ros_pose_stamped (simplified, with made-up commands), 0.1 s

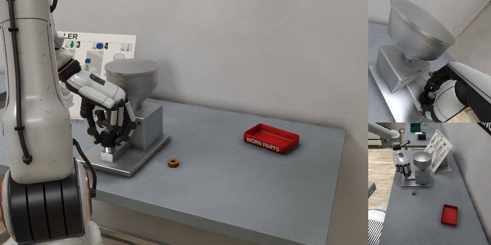R 422 289 84, 0 0 -100, 66 -75 0, 36, tips 20 38 176, 34 96 178, 9 94 177, -14 57 89, -30 56 80. Base. Camera -225 -498 566, 71 58 -40, 64 -77 1
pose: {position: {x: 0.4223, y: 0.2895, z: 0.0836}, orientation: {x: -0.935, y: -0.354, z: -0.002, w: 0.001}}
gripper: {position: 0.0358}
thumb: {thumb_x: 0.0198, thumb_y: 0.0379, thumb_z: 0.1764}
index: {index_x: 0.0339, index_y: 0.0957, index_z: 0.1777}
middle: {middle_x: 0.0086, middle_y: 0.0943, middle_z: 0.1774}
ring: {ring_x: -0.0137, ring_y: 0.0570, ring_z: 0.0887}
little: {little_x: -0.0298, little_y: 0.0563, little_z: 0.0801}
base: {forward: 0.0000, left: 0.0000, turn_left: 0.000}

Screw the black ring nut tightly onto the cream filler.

pose: {position: {x: 0.4239, y: 0.2893, z: 0.0840}, orientation: {x: -0.991, y: -0.136, z: -0.001, w: -0.002}}
gripper: {position: 0.0205}
thumb: {thumb_x: 0.0229, thumb_y: 0.0504, thumb_z: 0.1734}
index: {index_x: 0.0329, index_y: 0.0909, index_z: 0.1762}
middle: {middle_x: 0.0087, middle_y: 0.0896, middle_z: 0.1755}
ring: {ring_x: -0.0137, ring_y: 0.0575, ring_z: 0.0846}
little: {little_x: -0.0288, little_y: 0.0564, little_z: 0.0776}
base: {forward: -0.0001, left: 0.0000, turn_left: 0.000}
